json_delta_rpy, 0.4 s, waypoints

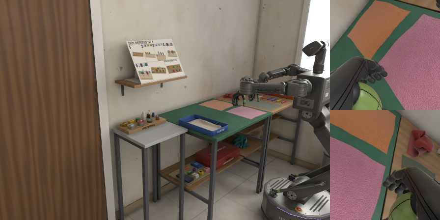R 508 -79 89, -19 2 -98, 96 -20 -19, 70, tips 15 4 124, 21 89 125, 4 89 125, -12 90 121, -27 89 109. L 512 127 88, -18 5 -98, -96 22 19, 70, tips 15 -4 125, 21 -89 125, 4 -90 125, -13 -90 122, -28 -91 109. Base. Camera -625 1938 711, 71 -63 -31, -66 -75 0

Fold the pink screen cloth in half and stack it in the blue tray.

{"right": {"position": {"x": 6.0, "y": -0.1, "z": -19.7}, "rotation": {"roll": -0.1, "pitch": -0.1, "yaw": 0.4}, "grip": 0.52, "thumb": {"thumb_x": 0.1, "thumb_y": 10.2, "thumb_z": 0.1}, "index": {"index_x": 0.0, "index_y": -6.8, "index_z": 0.1}, "middle": {"middle_x": 0.0, "middle_y": -8.6, "middle_z": 0.1}, "ring": {"ring_x": 0.0, "ring_y": -11.8, "ring_z": 0.1}, "little": {"little_x": 0.1, "little_y": -9.0, "little_z": -0.1}}, "left": {"position": {"x": 7.2, "y": -2.9, "z": -18.6}, "rotation": {"roll": 0.1, "pitch": -0.1, "yaw": 0.4}, "grip": 0.46, "thumb": {"thumb_x": 0.1, "thumb_y": -14.5, "thumb_z": 0.1}, "index": {"index_x": 0.0, "index_y": 11.0, "index_z": 0.1}, "middle": {"middle_x": 0.0, "middle_y": 11.6, "middle_z": 0.1}, "ring": {"ring_x": 0.0, "ring_y": 11.2, "ring_z": 0.1}, "little": {"little_x": 0.1, "little_y": 13.4, "little_z": 0.5}}, "base": {"forward": -0.1, "left": 0.0, "turn_left": 0.0}}
